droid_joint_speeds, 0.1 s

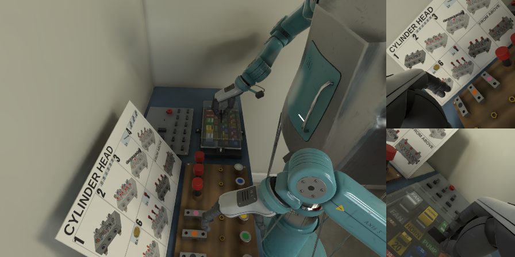R joints 11 58 -58 132 -5 -66 73, 323 -218 80, 7 2 -100, 100 6 7, 0, tips 15 40 123, 21 54 124, 5 54 125. L joints -20 28 1 144 16 -83 22, 306 274 147, -3 0 -100, -100 0 3, 96, tips 15 12 123, 21 -106 124, 4 -106 125. Torso joints 415. Base. Camera 374 547 647, 6 -76 -64, -100 -8 0

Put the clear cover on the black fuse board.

[-0.01, -0.02, -0.01, -0.04, -0.02, 0.03, 0.00, 1.00, 0.000, 0.000, 0.000, 0.000, 0.000, 0.000, 0.000, 0.000, 0.000, 0.01, 0.00, -0.01, -0.01, 0.00, -0.01, 0.00, 0.00, 0.000, 0.000, 0.000, 0.000, 0.000, 0.000, 0.000, 0.000, 0.000, 0.000, 0.000, 0.000, 0.00]
